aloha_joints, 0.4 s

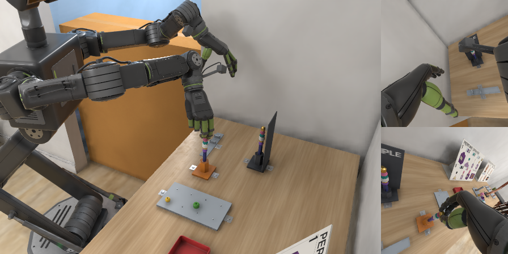R joints 108 10 -109 71 -100 101 -57, 581 -111 937, 2 -1 -100, 40 -92 1, 0, tips 13 41 124, 24 60 126, 6 49 123, -10 43 56, -22 42 51. L joints 91 23 -61 82 56 -97 48, 597 108 1046, 0 0 -100, -100 0 0, 96, tips 15 12 123, 21 -106 124, 4 -106 125, -13 -107 122, -28 -104 102. Torso joints 324. Base. Camera 660 -936 1515, -12 82 -56, 99 14 -1
[1.595, 0.405, -1.060, 1.429, 0.973, -1.692, 0.837, 1.00, 0.015, 0.012, 0.123, 0.021, -0.106, 0.124, 0.004, -0.106, 0.125, -0.013, -0.107, 0.122, -0.028, -0.104, 0.102, 1.877, 0.167, -1.910, 1.238, -1.750, 1.764, -1.000, 0.00, 0.013, 0.041, 0.124, 0.024, 0.060, 0.126, 0.006, 0.049, 0.123, -0.010, 0.043, 0.056, -0.022, 0.042, 0.051, 0.324, 0.000, 0.000, 0.000]

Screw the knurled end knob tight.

[1.594, 0.406, -1.060, 1.431, 0.973, -1.692, 0.838, 1.00, 0.015, 0.012, 0.123, 0.021, -0.106, 0.124, 0.004, -0.106, 0.125, -0.013, -0.107, 0.122, -0.028, -0.104, 0.102, 1.785, -0.082, -1.952, 0.663, -1.550, 2.014, -0.714, 0.00, 0.019, 0.059, 0.116, 0.021, 0.043, 0.120, 0.006, 0.050, 0.123, -0.010, 0.042, 0.056, -0.021, 0.041, 0.052, 0.324, 0.000, 0.000, 0.000]
